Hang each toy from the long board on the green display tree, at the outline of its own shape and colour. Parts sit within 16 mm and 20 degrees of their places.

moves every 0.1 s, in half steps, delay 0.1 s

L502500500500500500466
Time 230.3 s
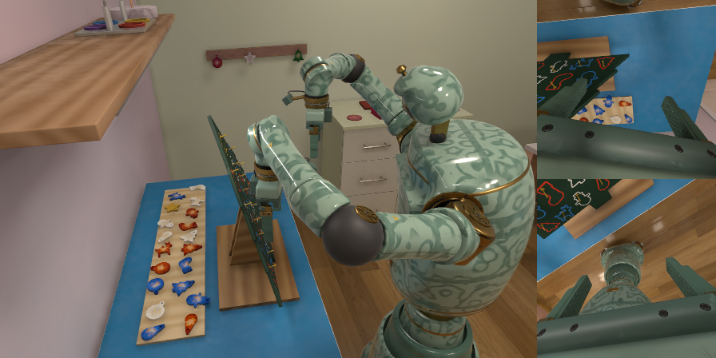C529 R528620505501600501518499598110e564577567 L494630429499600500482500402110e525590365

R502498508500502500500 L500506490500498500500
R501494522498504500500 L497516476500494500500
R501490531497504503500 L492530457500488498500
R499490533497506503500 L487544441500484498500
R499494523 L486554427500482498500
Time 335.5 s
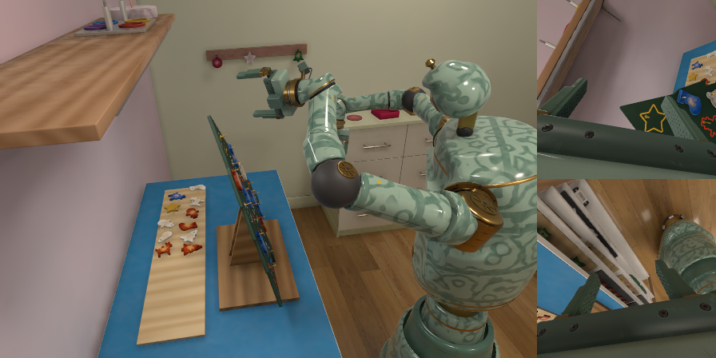C529 R554680605490596472599505485081e630617605 L479573496413515547528594521110e526590402

B510450583
B510449584
B510448585
B511448585
B511449585
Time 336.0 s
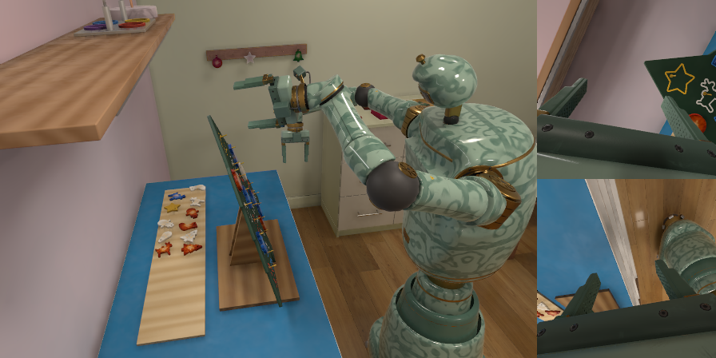C529 R515680601500596470598505517081e587617624 L478573474403515517520594529110e552590399

B510449585
B510449584
B510450582
B510452580
B509453578
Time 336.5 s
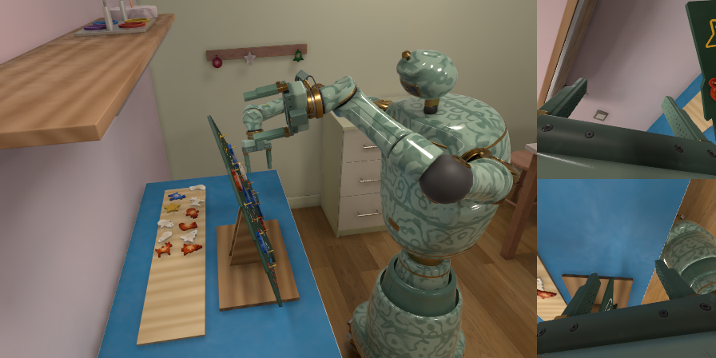C529 R479680584509595472588505547081e540617628 L484573452402515486509594534110e578590404

B509455574
B508457571
B508458569
B507460565
B507463560
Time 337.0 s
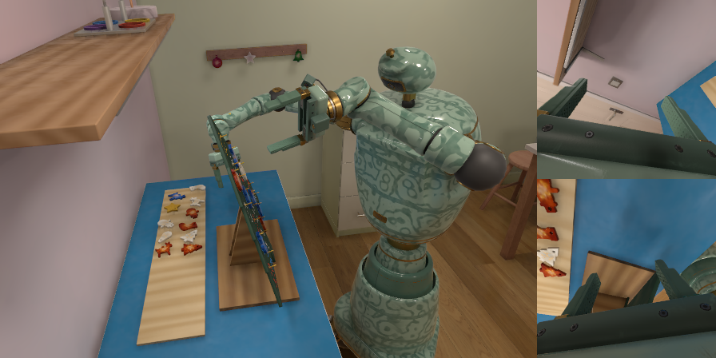C529 R453680560517595475572505570081e500617620 L495573434410515459500594535110e598590415

B506466556
B506469551
B505472547
B504475542
B503478536
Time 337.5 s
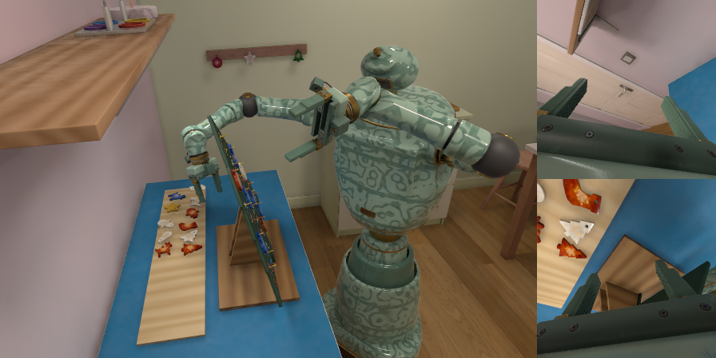C529 R439680538521595479556505583081e472617606 L505573424420515441493594534110e610590426

B503482530
B502485524
B501489518
B501493512
B501496506
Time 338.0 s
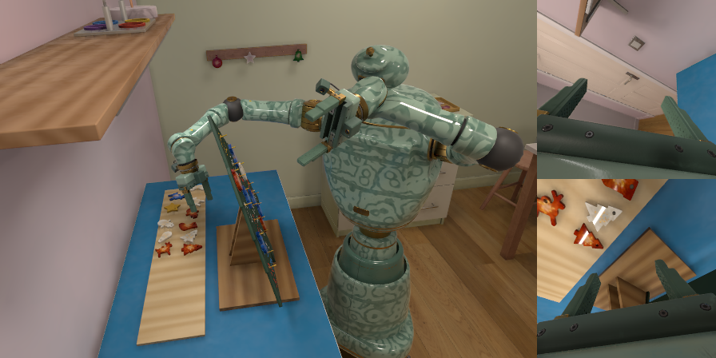C529 R433680526523595482547505588081e459617597 L512574420427515433489594533110e616590433

hold
hold
hold
hold
hold
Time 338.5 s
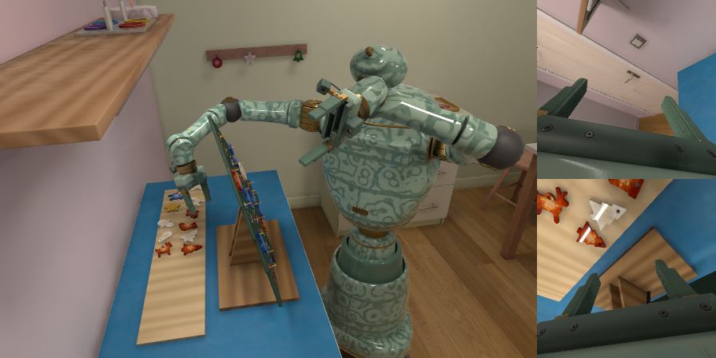C529 R433680525523596482546506589081e458617596 L512573419428515433489594533110e616590434

R498502500500502500500
R490514502500510498500
R478530503499518496500
R466546505501526496500
R459556507501534494500
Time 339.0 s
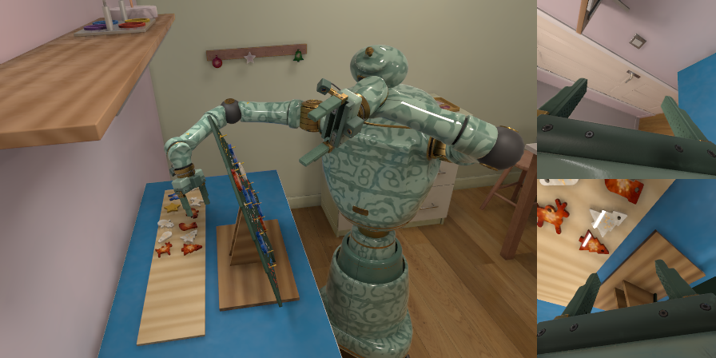C529 R429684525524595480554505584081e458619596 L512573419428515433489594533110e616590434

R456560506501536494500
R456558506501536496500
R464550504501530496500
R474538504499524496500
R488520503500514498500
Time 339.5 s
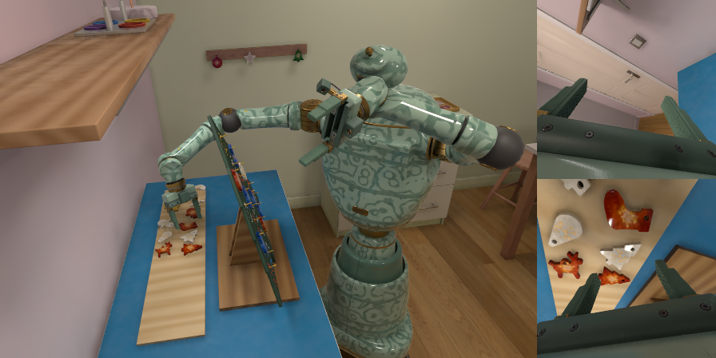C529 R419700526522594474577499564081e457625589 L512574419428515433489594533110e616590434

R497506503
R500498500500500502500
hold
hold
R500524502
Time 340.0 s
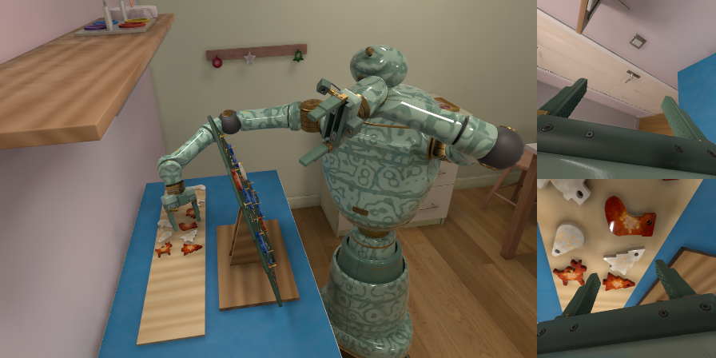C529 R417701526521594473580499560081e456627588 L512574419428515433489594533110e616590434

R502548500
R502548500
R500532500
R500516502
R500506502498500500460
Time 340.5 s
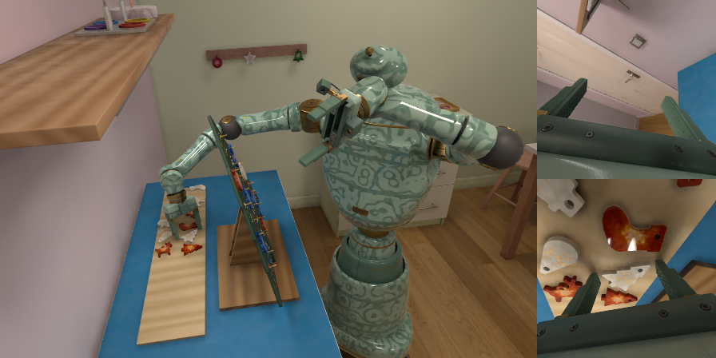C529 R418711526522594473580499561081e457631585 L512574419428515433489594533110e616590434

R500502502500500500460
R502502500500500500460
R502502500500500502490
R500502502500500500490
R500504502500500500490
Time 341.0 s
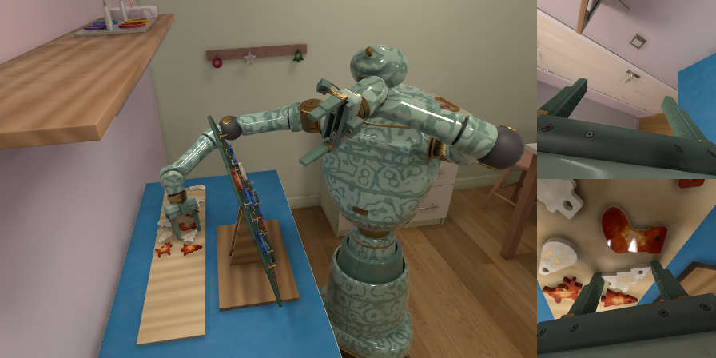C529 R418711526521594473580500560070e457631585 L512573419428515433489594533110e616590434

hold
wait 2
R500488502
R500468502500498502500
R505434503503490505500
R510410506508480510500
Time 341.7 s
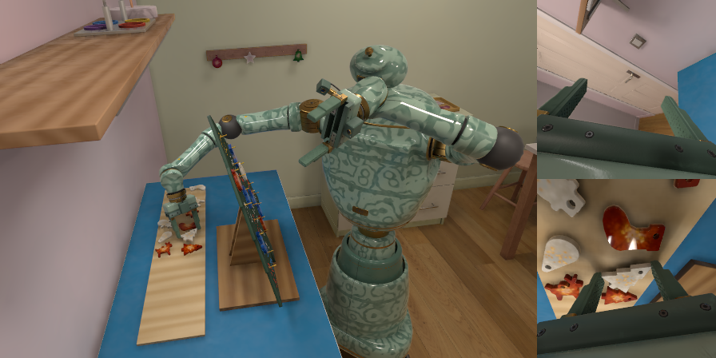C529 R417708526521594473579500561070e457630586 L512574419428515433489594533110e616590434

R514402509511474512500
R521406510513472512500
R525404513513472512500
R528400514511472512500e505456523
R532398515510472510500e507456521
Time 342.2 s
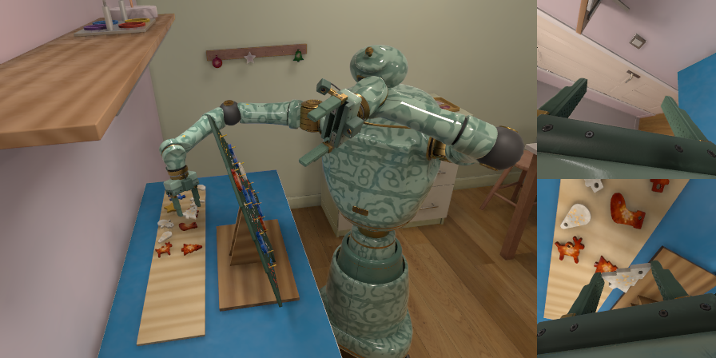C529 R422684529514598486563502577070e457618594 L512574419428515432489594533110e616590434

R534398517510472508500
R537400518508472508500
R541402520506472509500
R544406523507472511500
R548406524507470511500
